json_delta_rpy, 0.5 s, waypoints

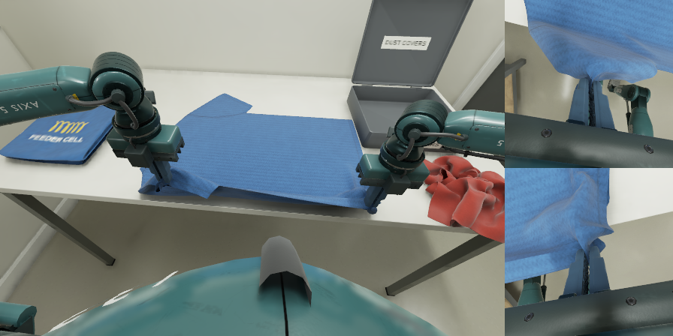R 415 -235 887, -6 -1 -100, 1 -100 1, 4. L 383 222 958, 1 0 -100, 0 -100 0, 4. Base. Head 6 49. Camera 107 8 1320, 66 7 -75, 10 -99 0

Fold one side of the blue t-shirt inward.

{"right": {"position": {"x": 30.4, "y": -1.9, "z": 5.0}, "rotation": {"roll": -0.1, "pitch": -0.1, "yaw": 0.0}, "grip": 0.05}, "left": {"position": {"x": 70.7, "y": -2.8, "z": 10.0}, "rotation": {"roll": -0.1, "pitch": 0.8, "yaw": -0.2}, "grip": 0.00}, "base": {"forward": -0.3, "left": -0.3, "turn_left": 0.0}, "head": {"pan": 0.2, "tilt": -0.1}}
